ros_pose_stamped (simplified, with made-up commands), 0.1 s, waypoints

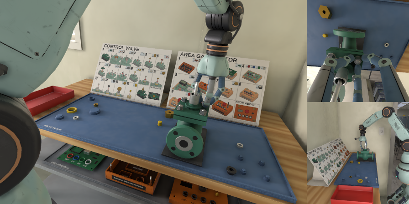R 445 -232 1021, 0 1 -100, -39 -92 0, 23, tips 0 -19 147, 17 10 146, -17 10 147. Base. Camera -106 -242 1238, 86 30 -41, 36 -93 6
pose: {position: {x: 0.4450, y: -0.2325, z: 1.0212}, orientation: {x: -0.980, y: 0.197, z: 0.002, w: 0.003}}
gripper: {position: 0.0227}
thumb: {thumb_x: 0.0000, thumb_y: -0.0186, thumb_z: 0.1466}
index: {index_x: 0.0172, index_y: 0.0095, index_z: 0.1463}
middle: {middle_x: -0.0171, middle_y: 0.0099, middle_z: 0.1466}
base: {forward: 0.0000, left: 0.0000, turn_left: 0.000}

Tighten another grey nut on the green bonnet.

pose: {position: {x: 0.4451, y: -0.2325, z: 1.0221}, orientation: {x: -0.983, y: 0.184, z: 0.002, w: 0.003}}
gripper: {position: 0.0109}
thumb: {thumb_x: 0.0000, thumb_y: -0.0120, thumb_z: 0.1466}
index: {index_x: 0.0118, index_y: 0.0068, index_z: 0.1463}
middle: {middle_x: -0.0118, middle_y: 0.0062, middle_z: 0.1466}
base: {forward: 0.0003, left: 0.0001, turn_left: 0.000}
